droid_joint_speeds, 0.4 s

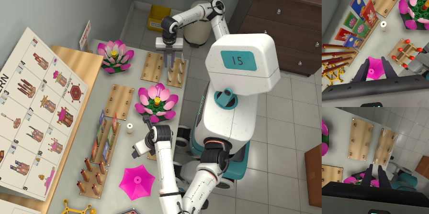R joints 122 57 -101 114 -59 101 -44, 347 -244 143, -16 5 -99, -97 -21 14, 20. L joints 134 69 -104 134 -72 93 24, 346 260 148, 24 0 -97, -63 -76 -16, 46. Torso joints 211. Base. Camera 286 651 1265, 3 -49 -87, -96 -27 12

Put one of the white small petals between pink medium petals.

[-0.09, 0.30, -0.08, -0.03, -0.28, 0.14, -0.10, 0.84, 0.00, 0.00, 0.00, 0.00, 0.00, 0.00, 0.00, 0.64, 0.000, 0.000, 0.000, 0.000]
